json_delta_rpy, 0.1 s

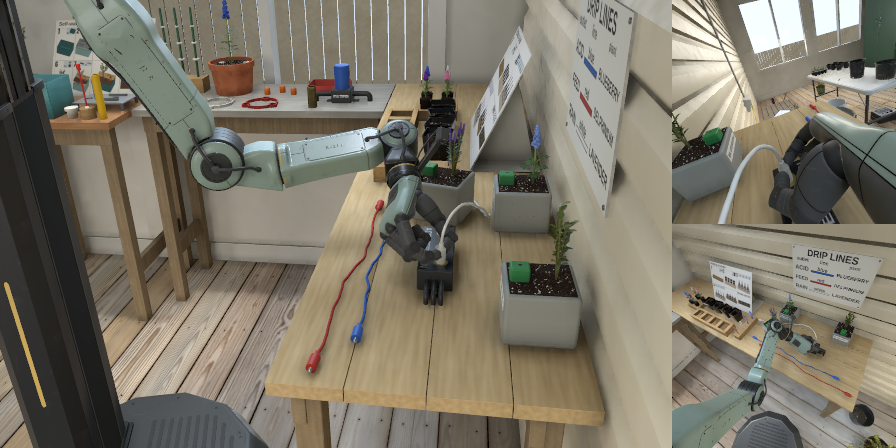R 635 -229 861, 50 -58 -64, -76 -66 0, 2, tips 24 40 128, 24 70 131, 8 54 75, -14 51 68. Base. Camera 383 -1158 1385, 7 90 -43, 99 -10 -5

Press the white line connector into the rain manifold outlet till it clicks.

{"arm": {"grip": 0.00, "thumb": {"thumb_x": -0.1, "thumb_y": -2.0, "thumb_z": 1.0}, "index": {"index_x": -0.9, "index_y": 1.0, "index_z": 1.1}}}
